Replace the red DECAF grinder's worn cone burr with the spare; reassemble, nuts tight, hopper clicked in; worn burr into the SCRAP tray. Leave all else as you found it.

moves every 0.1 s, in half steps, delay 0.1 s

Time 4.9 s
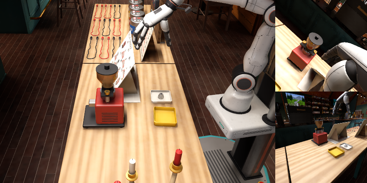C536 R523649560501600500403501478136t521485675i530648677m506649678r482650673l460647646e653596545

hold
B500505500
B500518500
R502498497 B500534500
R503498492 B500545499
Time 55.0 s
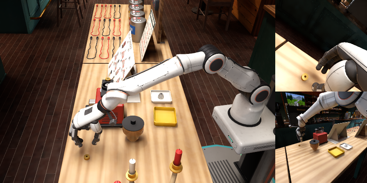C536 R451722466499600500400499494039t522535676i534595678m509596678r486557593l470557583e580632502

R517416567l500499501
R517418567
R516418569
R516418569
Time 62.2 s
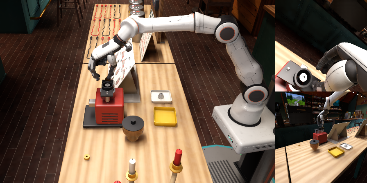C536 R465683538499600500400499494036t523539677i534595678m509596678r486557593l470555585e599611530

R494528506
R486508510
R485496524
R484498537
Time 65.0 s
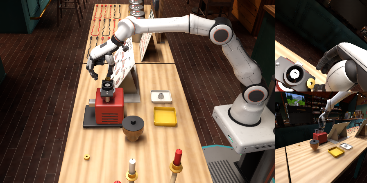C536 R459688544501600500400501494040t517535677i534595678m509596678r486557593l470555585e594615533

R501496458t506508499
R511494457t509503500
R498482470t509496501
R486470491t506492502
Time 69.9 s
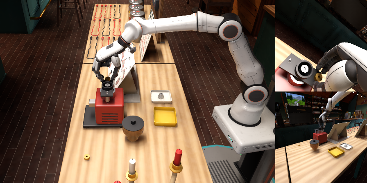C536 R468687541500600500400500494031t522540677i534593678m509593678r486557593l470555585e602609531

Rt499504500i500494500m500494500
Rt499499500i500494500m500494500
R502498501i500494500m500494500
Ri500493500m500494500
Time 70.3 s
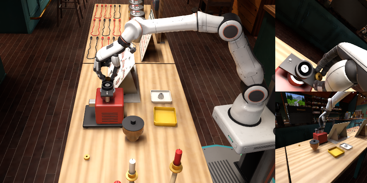C536 R468687541500600500400500494022t521542677i534585678m509585678r486557593l470555585e602609531

Ri500493500m500499500
Ri500496499m500500499
Rt501509498i499497498m500496498r500500499l501500499
Rt502515497i498494497m500492497r500500496l501501496
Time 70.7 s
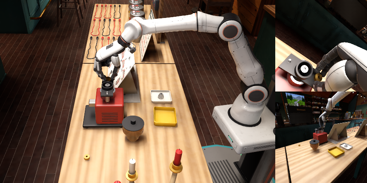C536 R467687541500600500400500494020t521541677i535580679m509584678r486557593l470555585e602609531

Rt502517496i498492497m500491497
R503496499500494500500t501512497i498493497m500493497r500500496l501501496
R503494499500482500500r500500496l501501497
R502492501500474500500t501512497m499493497r500500496l501501497
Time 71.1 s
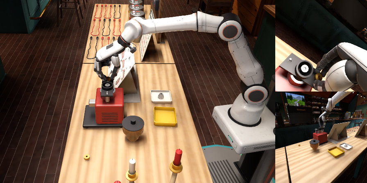C536 R468687541500600500400500491017t521543676i534581678m509582678r486557589l470556580e602609531

R502492501500472500500t501514496i498492497m499492496r500501496l500501497
R502490501500472500500t502516495i498491497m499491496r499501496l500500497
R502490501500474500500t502518495r499501496l500500497
R503492502497480501500r499501496l500501497
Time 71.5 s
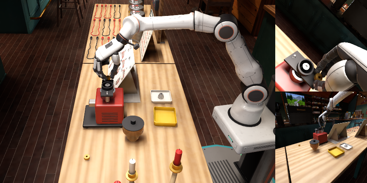C536 R468685541500600501405500470016t521544676i534580678m509582678r486557584l470557576e599611534

R503492502l500501497
R505482496r500502498l500501498
R509466489
R526462474500502500500
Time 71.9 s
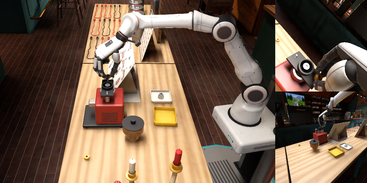C536 R468683540500600499407500464016t521544676i534580678m509582678r486559580l469559573e598612535

R548476450500506500500m500491496r499502499l500501499
R565490430501510498500
R572496423501510498500
R573498421500510500500
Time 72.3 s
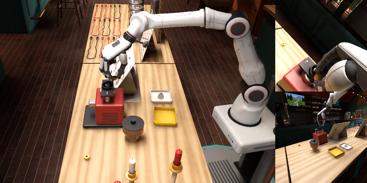C536 R479679529500600500405500469016t521544676i534580678m509582678r485561580l469560572e609605530

R575500419500510500500
R573506421501508498500
R571518424501508498500
R571532424499508497500
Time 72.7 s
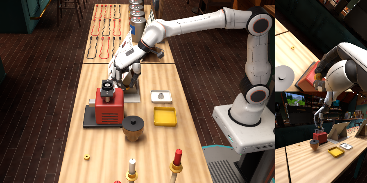C536 R494680511499600500403499476016t521544676i534580678m509582678r485561579l468560572e626598524

R567540427498508499500
R566544428498508499500
R567546427499508497500
R566546428499508497500
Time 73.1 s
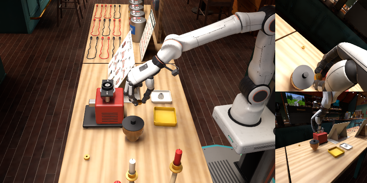C536 R509689495499600500401499483016t521544676i534580678m509582678r485561579l468560572e638596522

R566548428498510499500
R564550432498510499500
R562558432499508497500
R550570444498506499500
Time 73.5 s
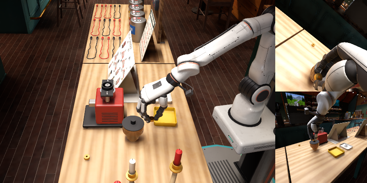C536 R523701479500600501400500490016t521544676i534580678m509582678r485561579l468560572e645596522

R539586456497506498500
R529598469
R521602478498502499500
R517596485
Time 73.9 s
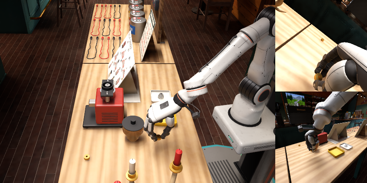C536 R531720470500600500400500493016t521544676i534580678m509582678r485561579l468560572e640596519

R511582490
R504562498
R502540501
R501522503499502502500t500509498i499496499m500495498
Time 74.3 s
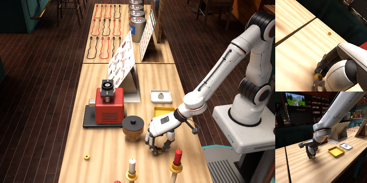C536 R533737468501600500400501494016t521544676i534580678m509582678r485561579l468560572e629598512

R499508502t500501500i500499500m500499500
Rt500499500i500501500m500501500
R501500503t500499500i500502500m500502500
Rt500498500i500502500m500502500
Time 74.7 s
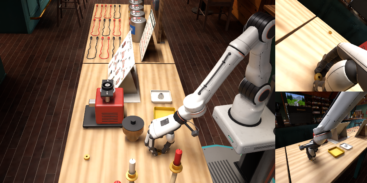C536 R533739468500600500400500494019t520542676i534582678m509583678r485561579l468560572e627599511

Rt500497500i500503500m500503500
Rt501491500i500513500m500512500r500500504l501498504
Rt501489500r500499506l500499505
Rt501489501i500509500m500508500r501495507l502496506
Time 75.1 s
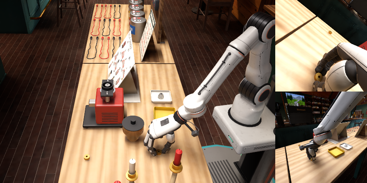C536 R533739468500600500400500494031t521538676i534590678m509591678r485560582l469559574e627599511

Rr500498508l501498507
R501486503r500501505l500499504
R501462503t500503500i500499500m500499500r500500506l500499506
R498434503t500504500i500501500m500500499r500500503l501500502
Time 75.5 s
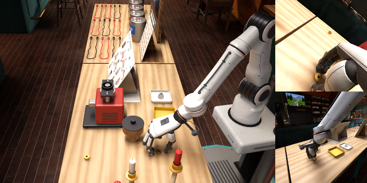C536 R533737468500600500400500494044t521530677i534595678m509596678r486559590l469556581e628599511

R496416507t500499500i500507500m500507500l501500502
R493406512t500491500i500514500m500514500r500500501l501500501
R489398514t500488500i500514500m500515501
R481396519m500509500
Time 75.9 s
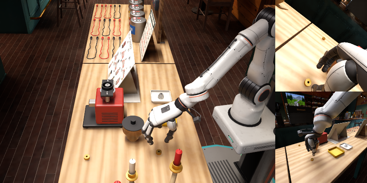C536 R532719470499600500400499495056t521528677i534605678m509605678r486558593l470556584e638596518

R471400527501500498500t500496500
R456412541
R443432554
R433444564
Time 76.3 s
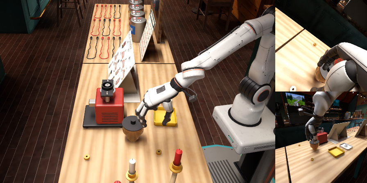C536 R524699477500600500400500494068t521522677i534611678m509611678r486557594l470555585e645595522

R430448567
R431448565
R430448567
R430450567
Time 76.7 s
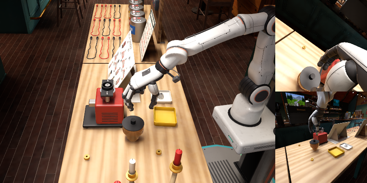C536 R509688491501600499400501494068t521522677i534611678m509611678r486557594l470555585e639596521

R429454568
R427464570
R425478573
R424490572
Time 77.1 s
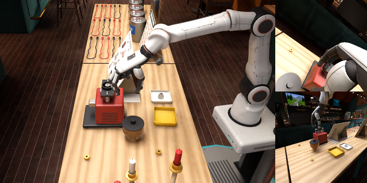C536 R492679506501600499400501494068t521522677i534611678m509611678r486557594l470555585e628598522

R424496572
R425498571
R429498568
R445506553
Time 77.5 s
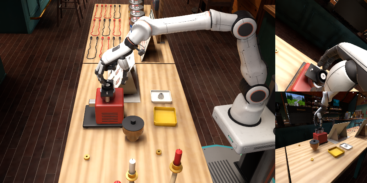C536 R475678521502600499400501494068t521522677i534611678m509611678r486557594l470555585e612603524

R468522532
R488536511
R498546503502500504500
R503540499
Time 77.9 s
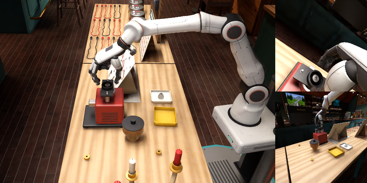C536 R468684528501600499400501494068t521522677i534611678m509611678r486557594l470555585e604608527

hold
R503500499
hold
hold
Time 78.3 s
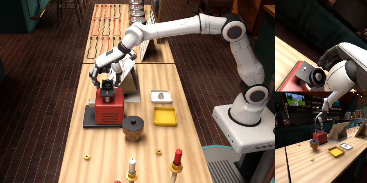C536 R469688528500600500400500494068t521522677i534611678m509611678r486557594l470555585e604608527

Rt500507500i500494500m500494500
Rt500513500i500488500m500489500
Rt500513500i500488500m500488500
Rt500502500i500498500m500498500
Rt500506498i499500499m500500499r500500499l500500499
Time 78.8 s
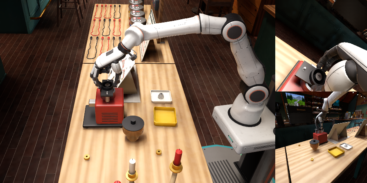C536 R469688527500600500400500494052t521529677i534602678m509602678r486557594l470555585e604608527

Rt501516496i499495498m499496497r500500496l500500496
Rt502525494i498490497m499491496l501501496
Ri499490498r500500496l501501496
R500486500t502525495i499488498m500489498r500500496l501501496
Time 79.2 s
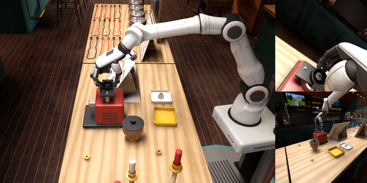C536 R469688527500600500400500494051t521530676i533602677m508602677r486557590l470556581e604608527

R500464500r500500496
R500448500r500501496l501501497
R502446497m500490497r500501496l500501497
R513460480
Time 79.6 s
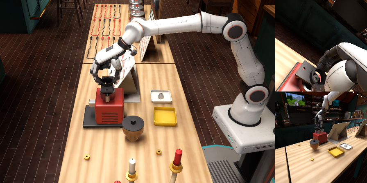C536 R469681527500600500400500494050t521531676i534602678m509602678r486558585l470557577e604607527

R527478453r499501496l500501497
R539492427
R544498415
R548498409r500502498l500501498
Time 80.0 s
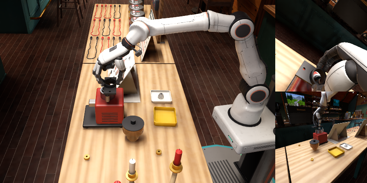C536 R474678515500600500400500494050t521531676i534602678m509602678r486559581l469558573e610604524

R548498409
R548502409
R549510411
R547522414
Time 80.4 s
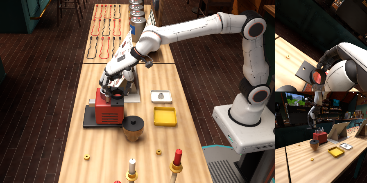C536 R485679495499600501400499494050t521531676i534602678m509602678r486560580l469559572e618601519

R544536419498500499500
R541548420
R543552421
R542552422
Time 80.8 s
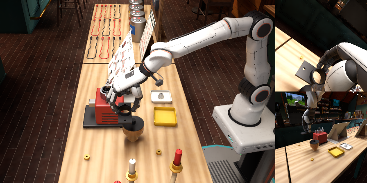C536 R494687477499600501400499495050t521531676i534602678m509602678r486560580l469559572e623600516

R542552422
R539558427498500499500
R537566434
R530578448
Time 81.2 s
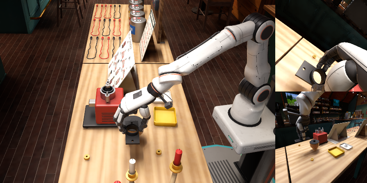C536 R502700460500600501400500495050t521531676i534602678m509602678r486560580l469559572e623600511

R521588463
R514596478
R509598486
R507590493
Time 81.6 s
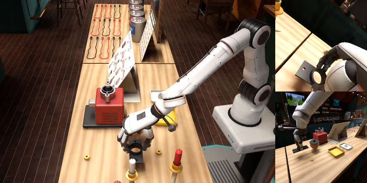C536 R506720453500600501400500495050t521531676i534602678m509602678r486560580l469559572e617603505

R504576498
R502556501
R502536501
R501518503t501512498i499494499m500494498
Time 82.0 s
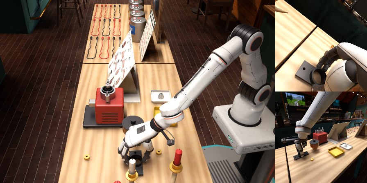C536 R507736452500600500400500495050t521531676i534602678m509602678r486560580l469559572e610608501

R501506503t501500500i500499500m500499500
Rt500499500i500501500m500501500
Rt500499500i500502500m500502500
Rt500499500i500503500m500503500
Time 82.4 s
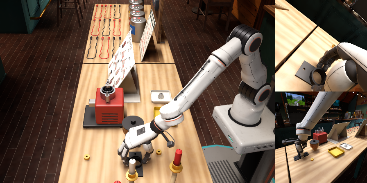C536 R507737451500600500400500495054t521528677i534603678m509603678r486560580l469559572e609608500

Rt500498500i500503500m500503500
R501498503t500493500i500507500m500507500r500500504l501498505
Rr500498505l500498504
Rt500496500r500496506l501497508
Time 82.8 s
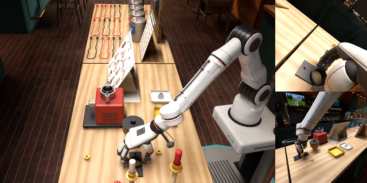C536 R507738452500600500400500495063t521524677i534609678m509608678r486560582l469558574e609608500

Rr500498508l500499504
hold
Rr500500506l500500502
Rl501500502
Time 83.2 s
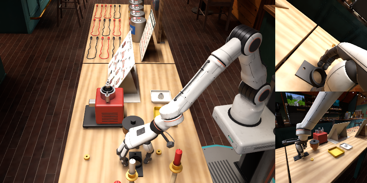C536 R507738452500600500400500495068t521522677i534611678m509611678r486557590l469556579e609608500

Rr500500503l501500502
Rl501500502
Rl500500503
R501492503
R502472504l500499502
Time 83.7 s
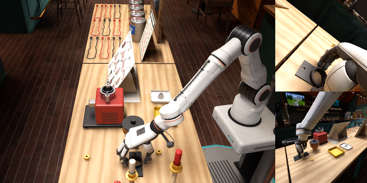C536 R507738452500600500400500495068t521522677i534611678m509611678r486557594l470556583e609608500

R502450504t500497500i500503500m500503500
R500432504t500493500i500507500m500507500
R496418510
R491412525
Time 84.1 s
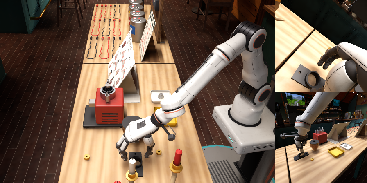C536 R506726452499600500400499495077t521518677i534616678m509615678r486557594l469555585e613606502

R482414543
R473418558
R468424565
R465430570
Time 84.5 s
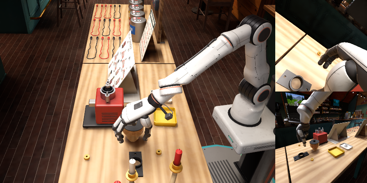C536 R502708462500600500400500495082t521515677i534618678m509618678r486557594l469555585e620602509

R464434576
R463440578
R462442580
R462444580
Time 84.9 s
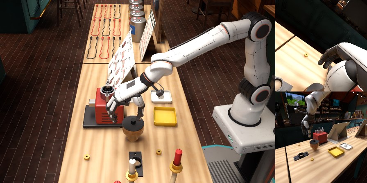C536 R493695478500600499400500495082t521515677i534618678m509618678r486557594l469555585e621600514

R462444583
R462446583
R459450583
R457464587
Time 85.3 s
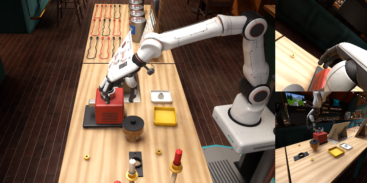C536 R485683496500600499400500495082t521515677i534618678m509618678r486557594l469555585e619601518

R457478591502500501500
R457490591
R456494593
R462498583
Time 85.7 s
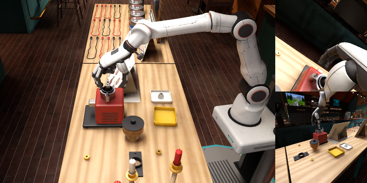C536 R474679515501600500400501494082t521515677i534618678m509618678r486557594l469555585e611604523

R469502568
R482520540
R493542515
R502560501
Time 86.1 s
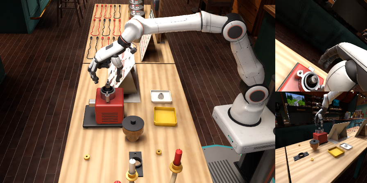C536 R468682527501600499400500494082t521515677i534618678m509618678r486557594l469555585e604607527

R503564499
R501560498
R501548498
R503526499
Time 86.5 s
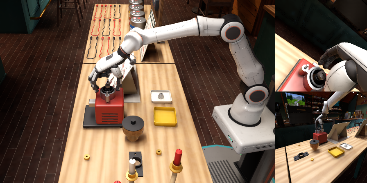C536 R468696527500600500400500494082t521515677i534618678m509618678r486557594l469555585e602609527

hold
hold
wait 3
R503500499
hold
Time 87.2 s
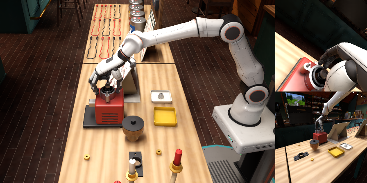C536 R468698527500600500400500494082t521515677i534618678m509618678r486557594l469555585e602609527

hold
hold
Rt500507500i500494500m500495500
Rt500513500i500488500m500489500
Rt500513500i500488500m500488500
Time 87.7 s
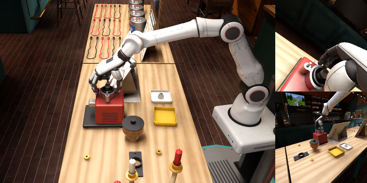C536 R468698527500600500400500494077t521517677i534615678m509615678r486557594l469555585e602609527

Rt500501500i499501500m500501500
Rt501512499i499497500m500498499r500500498l501501498
Rt502525496i498492498m500493497r500500496l501501496
Rt502533494i499486498m499487497r500500496
Rr500500496l501501496
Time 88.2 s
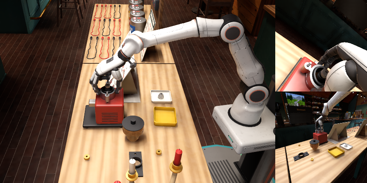C536 R469698527500600500400500494069t521520677i533610678m509611677r486557592l470556583e602609527

R500484500t502533494i499484498m499485497r500500496l501501496
R500464500r500500496
R500444500r500501496l500501497
R500430500m500486497r500501496l500501497
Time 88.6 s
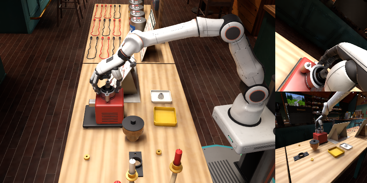C536 R469696527500600500400500494068t521521677i534610678m508610677r486557587l470557578e602608527

R500430500
R502432501r499501496l500501497
R503444492
R504460474
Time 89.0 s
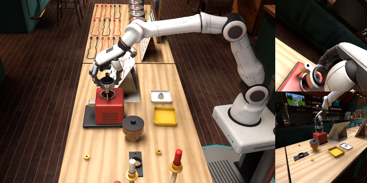C536 R469683527500600500400500494068t521521677i534610678m509610678r486558583l470558575e604607527

R508480446r500502498l500501499
R511490419
R512494401
R516496396
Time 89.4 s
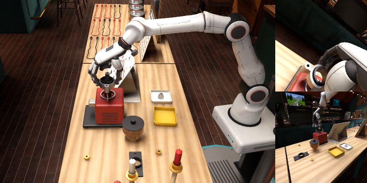C536 R470678516500600500400500495068t521521677i534610678m509610678r486560580l469560573e606606523

R516500396
R515508398
R512528406
R512552418
